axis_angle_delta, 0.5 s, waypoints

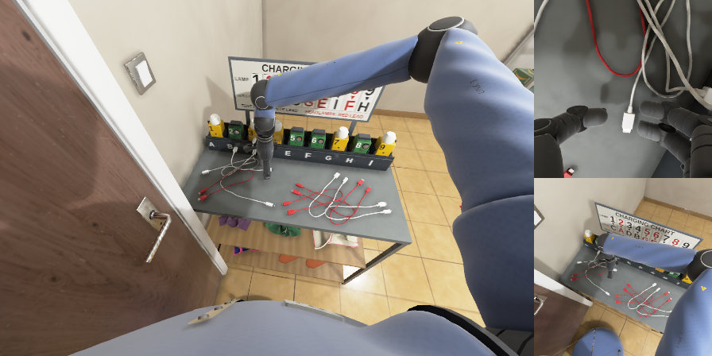R 721 28 21, 0 1 -100, 99 16 0, 40, tips 0 -32 159, 15 31 160, -15 31 160. Base. Camera 133 -1 707, 62 2 -79, 3 -100 0

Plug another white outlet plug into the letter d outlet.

position: 0.2 -0.4 -1.8; rotation: -1.00 0.10 0.00 0.4; gripper: 4.0; thumb: 0.0 0.0 0.0; index: 0.0 0.0 0.0; middle: 0.0 0.1 0.0
base: 0.0 0.0 0.0
